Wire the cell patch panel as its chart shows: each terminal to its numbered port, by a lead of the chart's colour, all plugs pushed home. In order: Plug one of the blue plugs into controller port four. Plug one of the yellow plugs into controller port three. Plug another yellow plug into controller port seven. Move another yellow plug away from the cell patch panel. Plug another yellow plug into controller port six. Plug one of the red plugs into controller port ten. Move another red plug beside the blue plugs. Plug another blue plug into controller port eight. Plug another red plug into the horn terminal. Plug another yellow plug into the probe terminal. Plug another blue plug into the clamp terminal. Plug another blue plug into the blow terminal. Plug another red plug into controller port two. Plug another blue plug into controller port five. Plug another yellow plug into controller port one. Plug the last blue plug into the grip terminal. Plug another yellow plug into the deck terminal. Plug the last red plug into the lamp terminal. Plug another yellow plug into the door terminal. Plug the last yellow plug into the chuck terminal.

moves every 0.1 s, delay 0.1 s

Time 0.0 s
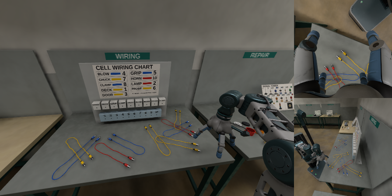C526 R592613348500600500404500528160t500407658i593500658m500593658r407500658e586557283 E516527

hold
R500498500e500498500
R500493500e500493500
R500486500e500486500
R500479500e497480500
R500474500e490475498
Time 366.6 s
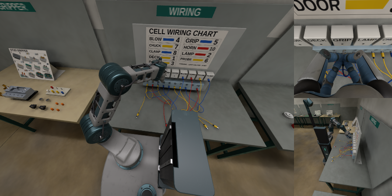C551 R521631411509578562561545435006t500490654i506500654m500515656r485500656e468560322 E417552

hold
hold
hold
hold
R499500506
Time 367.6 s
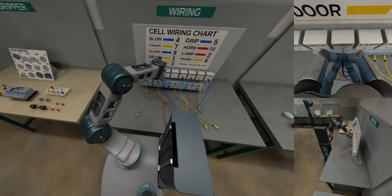C551 R521631415509578562562545435006t500490654i506500654m500515656r485500656e469561325 E417552

R501498505
R500497505
R500496506
R501497508
R501497509
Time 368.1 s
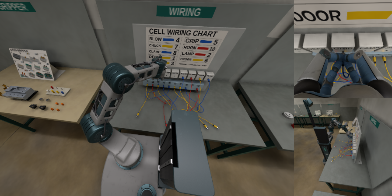C551 R521630418509578562561544435006t500490654i506500654m500515656r485500656e470562327 E417552

R501497509
R501498508
hold
hold
hold
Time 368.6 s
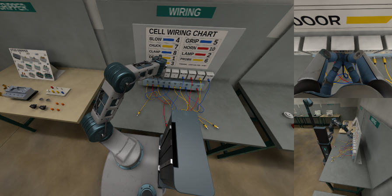C551 R522630419509579561561544435006t500490654i506500654m500515656r485500656e471562328 E417552

hold
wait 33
R500499502500500499500
R500500499t500516490i476500482
R500500499500500500500t500510494i484500488m500477486r523500486
Rt500499500i500500498m500493496r507500496
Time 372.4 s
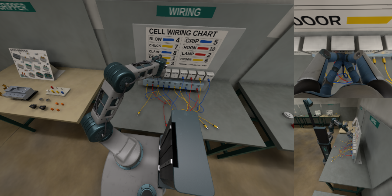C551 R522630419509579561562543434006t500490654i506500654m500515656r485500656e470562328 E417552

Rt500491503i512500503m500504501r496500501
Rt500491503i513500504m500506502r494500502
Rm500506502r494500502
R499499499t500493502i508500502m500509502r491500502
R499494495t500493501m500506501r491500501
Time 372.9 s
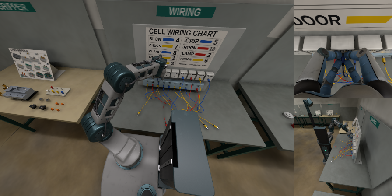C551 R522630419509579561561544434018t500482657i518500657m500519657r481500657e470562328 E417552

R498488491t500492501i506500500r494500500
R498488485i503500500m500501499r499500499
R497489479t500499500m500500499r502500499
R496488467t500502500r502500500
R494485458t500507500i494500500m500494500r506500500
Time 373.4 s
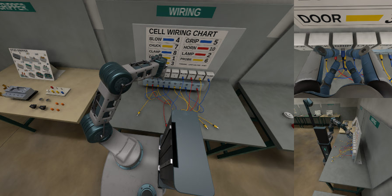C551 R521625412509579561561544434032t500473658i525500657m500525657r474500657e468559323 E417552

R495485458t500504499i497500499m500497499r503500499
R496488467t500510496i485500494m500485494r515500494e487486482
R498494482t500505500i495500500m500496500r505500500e492491492
Ri498500502
Rt500501502i501500503m500501503r499500503
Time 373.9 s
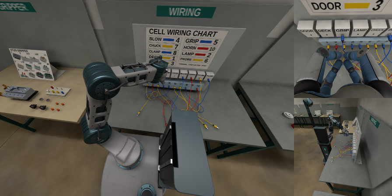C551 R518619395510578562562544435012t500484656i514500655m500515654r485500655e461552312 E417552

R500500500t500501500i499500500m500500501r501500500
Rt500511495i485500492m500485493r515500493
Rt500504498i494500497m500494497r506500497 B496500500
Rt500509495i486500492m500486492r513500492 B484500500
Rt500501500i499500500m500498500r501500500 B470500500
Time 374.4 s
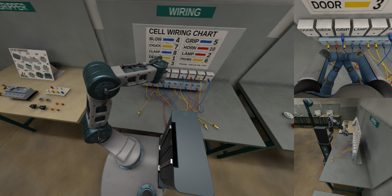C551 R518619395509579561562544434004t500488656i511500655m500512655r489500655e461552312 E417552

Rt500506497i490500495m500489495r510500495 B465500499
Rt500512493i482500489m500481488r519500489 B471500498
Rt500497502i504500503m500503502r496500503 B485500498
Ri505500503r495500503
hold
